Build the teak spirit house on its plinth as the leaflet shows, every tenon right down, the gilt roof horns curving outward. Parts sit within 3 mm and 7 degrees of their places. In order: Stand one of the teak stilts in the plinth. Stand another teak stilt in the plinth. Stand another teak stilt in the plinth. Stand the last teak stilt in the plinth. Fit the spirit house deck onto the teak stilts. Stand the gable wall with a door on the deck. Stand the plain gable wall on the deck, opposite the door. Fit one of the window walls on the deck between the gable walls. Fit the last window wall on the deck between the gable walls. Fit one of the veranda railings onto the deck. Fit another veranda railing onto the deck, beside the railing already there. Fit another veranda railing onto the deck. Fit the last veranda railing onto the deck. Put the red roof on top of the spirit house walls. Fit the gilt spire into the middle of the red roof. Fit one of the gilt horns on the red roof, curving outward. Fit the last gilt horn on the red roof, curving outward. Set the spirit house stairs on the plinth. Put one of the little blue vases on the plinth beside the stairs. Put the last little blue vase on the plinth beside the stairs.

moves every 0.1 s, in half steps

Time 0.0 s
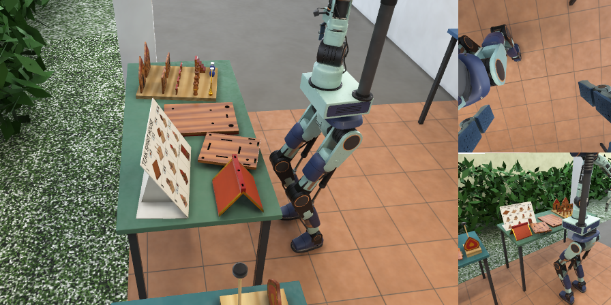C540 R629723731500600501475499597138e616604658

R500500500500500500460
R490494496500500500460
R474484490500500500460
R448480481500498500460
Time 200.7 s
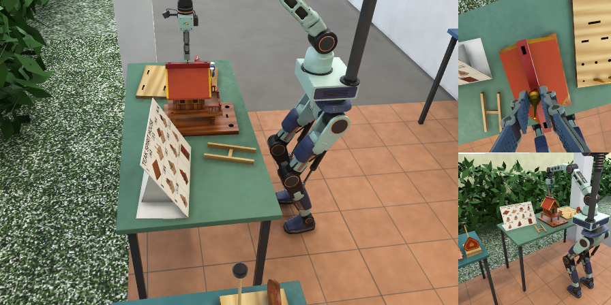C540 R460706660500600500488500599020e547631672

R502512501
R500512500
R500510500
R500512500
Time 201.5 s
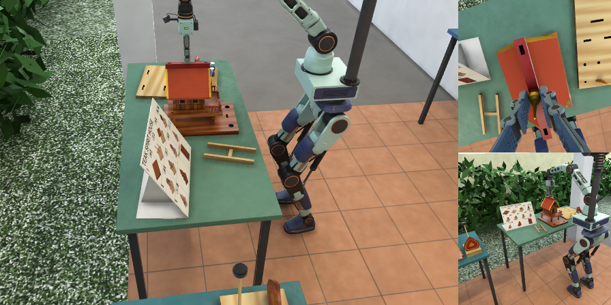C540 R460711660500600499488501599020e547632672

hold
hold
R500500500
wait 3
R500500500500500500515
hold
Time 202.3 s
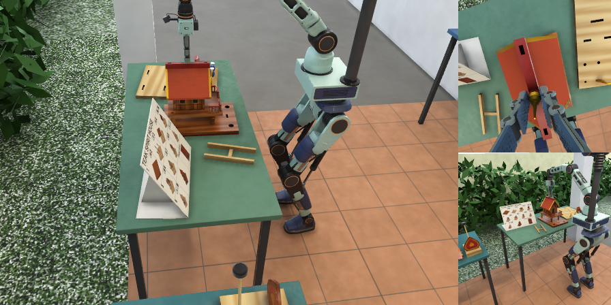C540 R460711660500600499488501599024e547632672

hold
hold
hold
R500492500
R500478500
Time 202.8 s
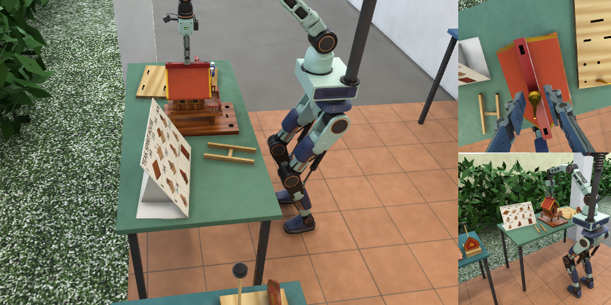C540 R460710660500600499488501599035e547631672

R500454500
R500432500
R505412512500498500500
R509406529500494500500
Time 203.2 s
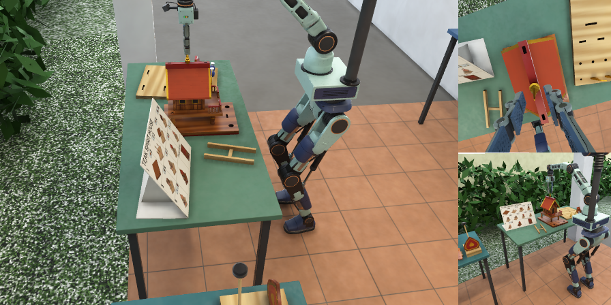C540 R461696661500600500487500599035e548630673

R521446564498484499500
R531502594498472499500
R535540605500460500500
R535558600500452500500
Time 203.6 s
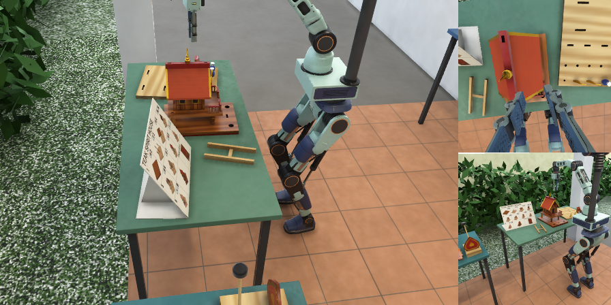C540 R465692676500600499472501596035e555624681

R534570594501448498500
R533576593501446498500
R530578587500448500500
R528582583500448500500
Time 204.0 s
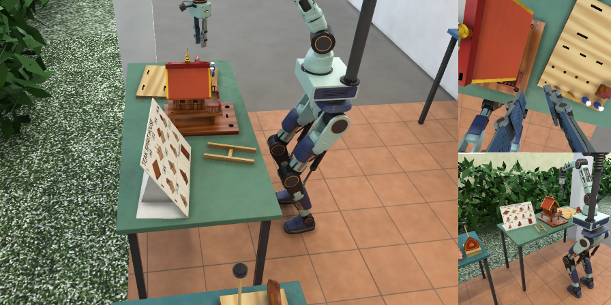C540 R473710699500600499433501575035e559621690

R528588578502448501500
R526590573502448501500
R524596569500448500500
R521598564500448500500
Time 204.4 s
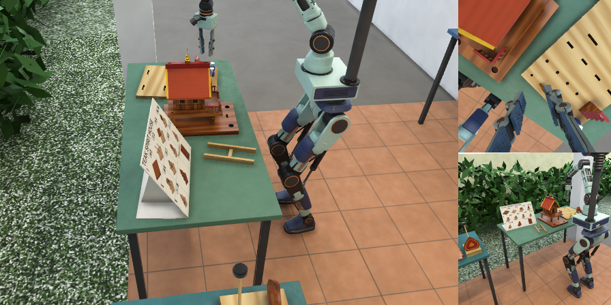C540 R479730716500600500409500543035e557623700

R521602558500448503500
R519606551500450503500
R515608540500460500500
R509600529500472500500
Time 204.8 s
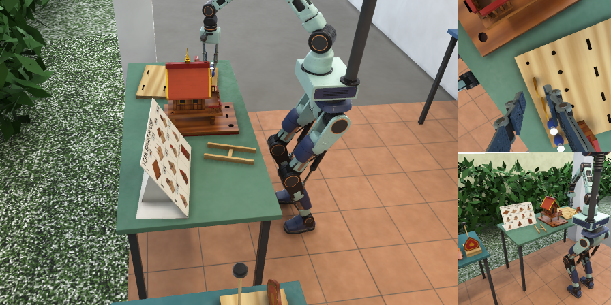C540 R483753727500600499400500508035e552631710

R507582517502484501500
R503556505502494501500
R502530501
hold
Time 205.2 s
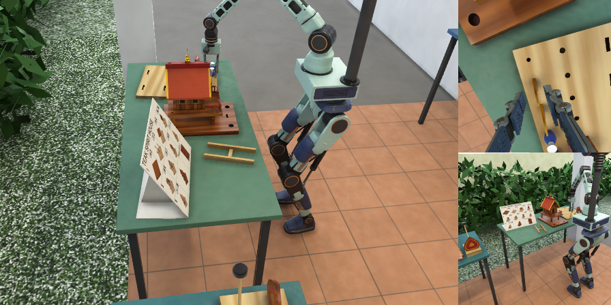C540 R484767729500600500400500500035e547638713

hold
hold
R499512502500500500490
R497528503
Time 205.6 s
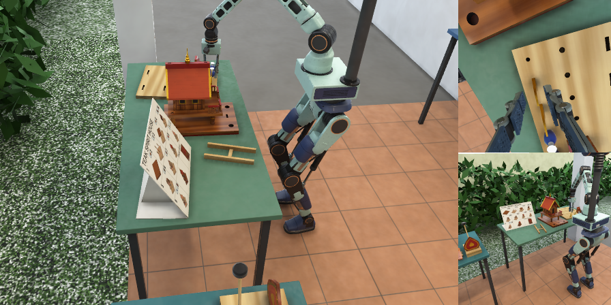C540 R484767730500600500400500500035e546638714

R499544502
R500550500500500503500
R500550500
R500546500
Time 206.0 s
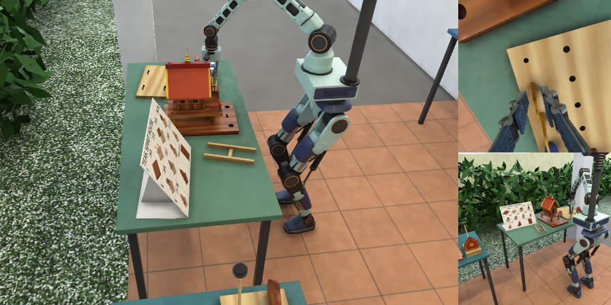C540 R484778730499600500400499500025e543644715

R500538500500500500500
R500530500
R500516500
hold
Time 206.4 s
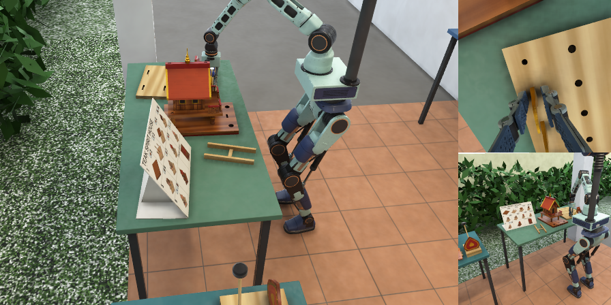C540 R484785730499600500400499500025e540648716

R500500500
hold
R500500500500500500474
hold
hold
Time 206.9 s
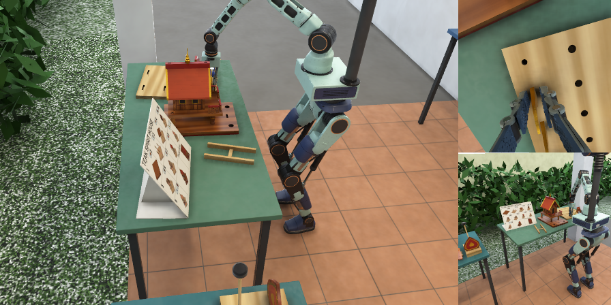C540 R484785730499600500400499500016e540648716

hold
hold
hold
R499498502
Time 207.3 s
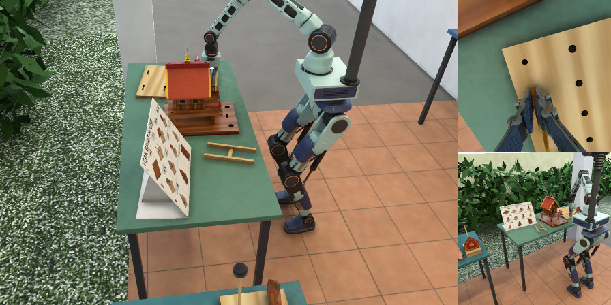C540 R484785730499600500400499500006e540648716

R499488502
R498472499
R498454496500502500500
R499438489500506500500
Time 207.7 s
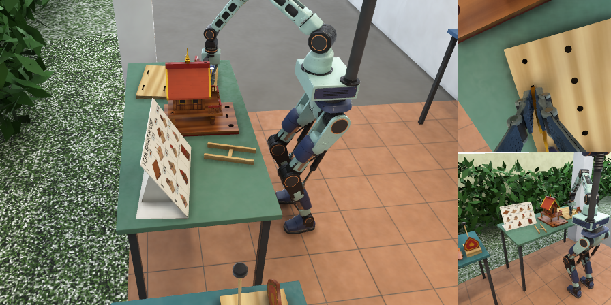C540 R483779730499600500400499501006e542644715

R500414473500518500500
R499394456500532500500
R498386442500544497500
R497386434500556497500
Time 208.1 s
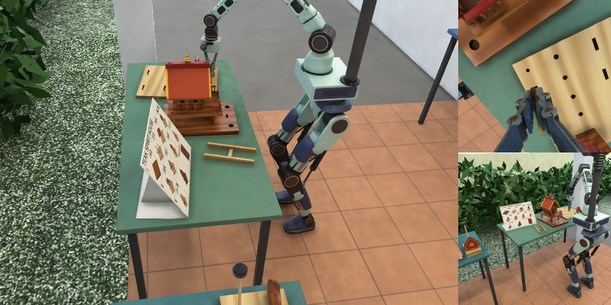C540 R483757721498600500403498523006e550631706

R498390426500560497500
R498396424498558499500
R493396420498560499500
R495398415498560499500
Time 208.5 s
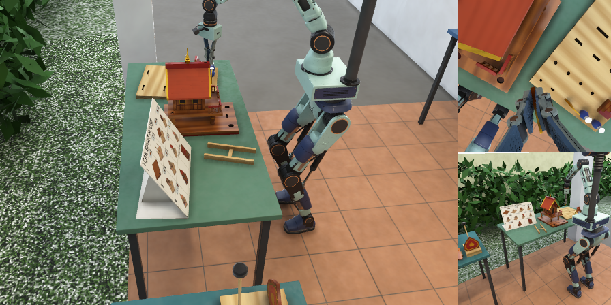C540 R482733704498600500423499563006e559620693

R496404414498560499500
R494406410498560499500
R495408405500560500500
R495416403501558498500
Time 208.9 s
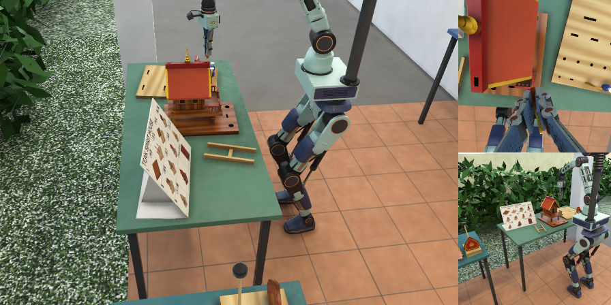C540 R482712684499600500459499591006e567615683

R494432398498550499500
R494454398498538499500
R497494428500522500500
R498526463500510500500
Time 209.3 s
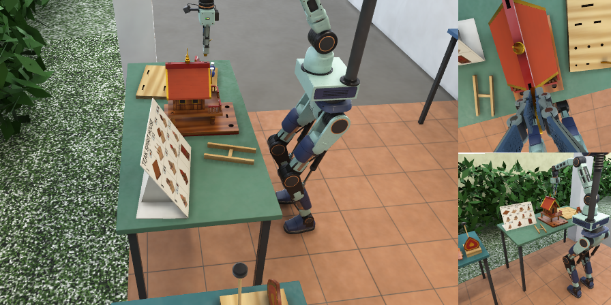C540 R481702664499600501486499599006e567616675

R498526487
hold
hold
hold
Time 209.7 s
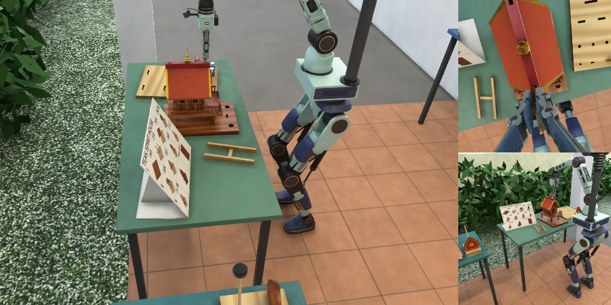C540 R481706662499600500488500599006e566616675

R500502503
R502506501502500501500
R503508503504502501500
R502508501
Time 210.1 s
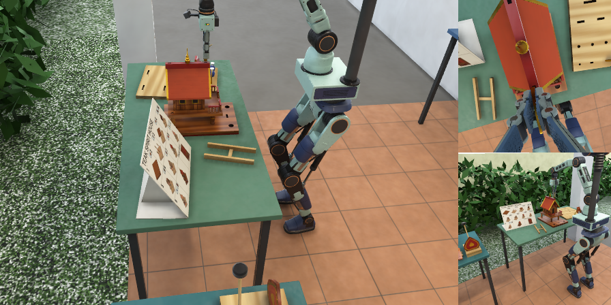C540 R481707662499600502488498599006e566616674

R502512501503500500500
R502512501
R500512500
R498510499
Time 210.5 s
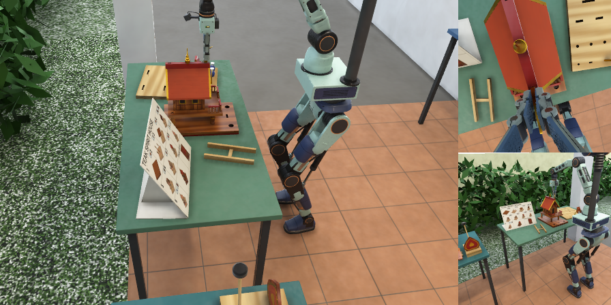C540 R481709662499600503488497599006e566617674

R498512499
R500512500
R500508500
R500504500
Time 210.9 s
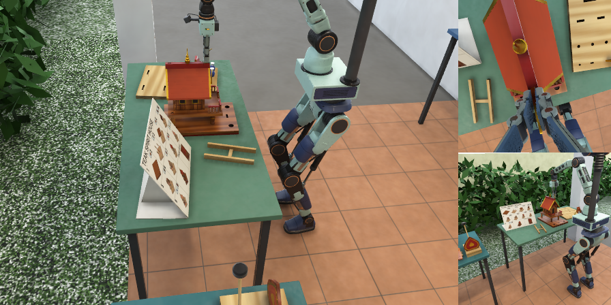C540 R481711662499600503488497599006e565617674

hold
hold
R500504500500500500520
hold
hold
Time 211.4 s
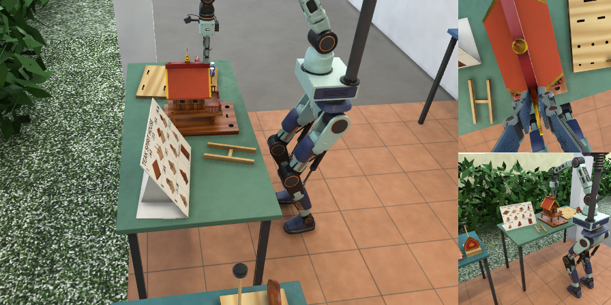C540 R481712662498600503488497599021e565617674

hold
hold
hold
R500494500
R500480500
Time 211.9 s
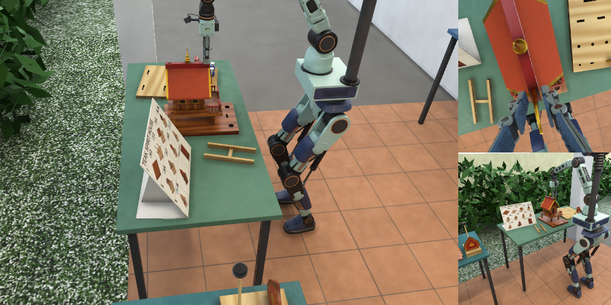C540 R481711662499600503488497599026e565617674

R500460500
R500438500
R501420511
R500412530500504500500
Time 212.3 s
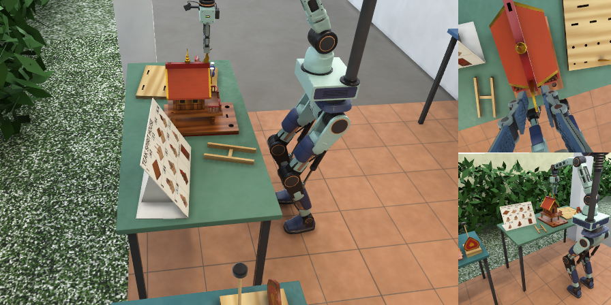C540 R481696664498600503489497599026e568615675

R501438559499514502500
R503492591499530502500
R504540607500544503500
R501560608500554506500
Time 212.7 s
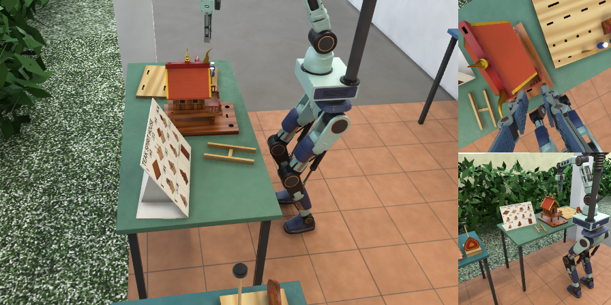C540 R482695681497600503510498600026e571613680

R504566602501556508500
R505574600502560507500
R502576598505560507500
R500578594505558507500
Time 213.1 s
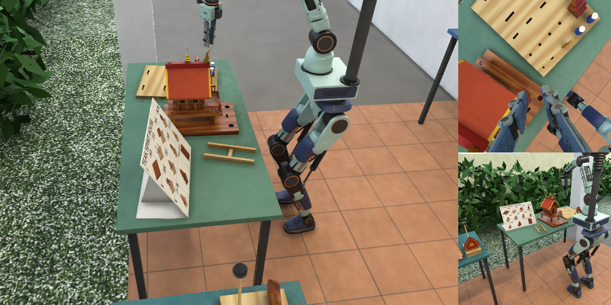C540 R482710703494600505552499586026e569614683

R504582592505560507500
R504584589505560507500e460524500
R503588588508560507500e450532499
R502588582509558505500
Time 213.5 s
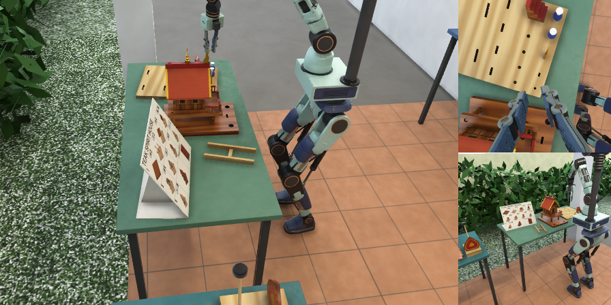C540 R483732726493599513587499548026e560620685

R502590579507558504500
R502594576507556504500
R503598572507552504500
R501598559507540504500
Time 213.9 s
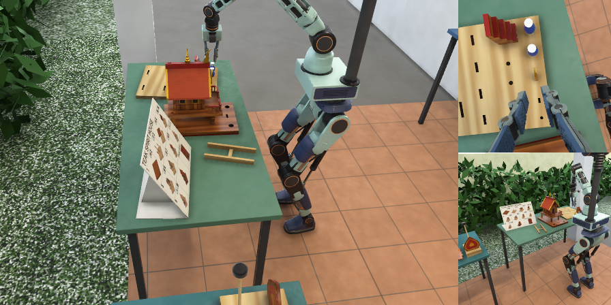C540 R484753742498598519600500509026e546632687

R501590544506528502500
R502570525
R499542510502502501500
R500516503
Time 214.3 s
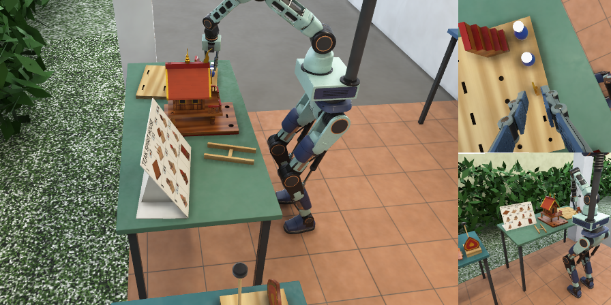C540 R484766747500598521600500500026e537642690

hold
hold
hold
R498514496
